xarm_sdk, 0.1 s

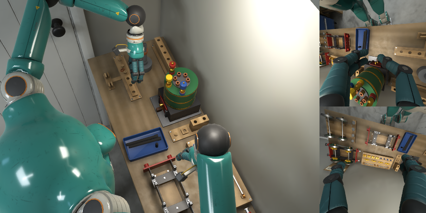R 295 -302 405, 1 -1 -100, 0 100 -1, 126, tips 0 -75 146, 12 74 147, -12 74 147. L 399 162 227, -31 -36 -88, 24 87 -44, 21, tips 0 20 146, 12 -18 146, -12 -18 147. Base. Camera 30 -445 1277, 31 38 -87, 80 -61 2
right.set_servo_cartesian([294.6, -302.2, 404.9, -179.7, 0.4, -180.0])
right.set_gripper_position(850)
right.move_thumb(0.0, -74.9, 145.6)
right.move_index(11.5, 73.7, 146.7)
right.move_middle(-11.5, 73.7, 146.7)
left.set_servo_cartesian([399.4, 162.3, 227.0, -153.4, -10.7, 159.4])
left.set_gripper_position(139)
left.move_thumb(0.0, 19.5, 145.7)
left.move_index(11.5, -18.0, 146.4)
left.move_middle(-11.5, -18.4, 146.6)
base.move(0.0, 0.0, 0.0)

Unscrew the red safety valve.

right.set_servo_cartesian([294.5, -302.4, 404.8, -179.7, 0.4, -180.0])
right.move_index(11.5, 73.6, 146.8)
right.move_middle(-11.5, 73.6, 146.8)
left.set_servo_cartesian([413.8, 161.0, 248.6, -164.9, -1.3, 142.0])
left.set_gripper_position(142)
left.move_thumb(0.0, 19.2, 145.6)
left.move_index(11.5, -18.6, 146.4)
left.move_middle(-11.5, -18.3, 146.7)
